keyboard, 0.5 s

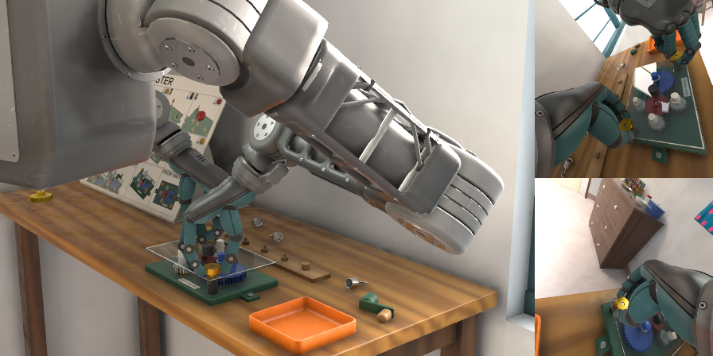R -86 422 1134, 0 100 -1, -100 0 5, 20, tips 15 28 124, 24 63 125, 6 64 126, -10 42 56. L -109 421 1316, 0 100 0, -95 0 31, 20, tips 16 -29 124, 23 -64 126, 6 -64 125, -10 -42 57. Base. Camera 1278, 0 24 97, 100 1 0

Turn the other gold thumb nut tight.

R> e48 x15 ring 0 1 0 L> d1 w1 e47 x15 thumb -2 0 0 ring 0 -2 -2
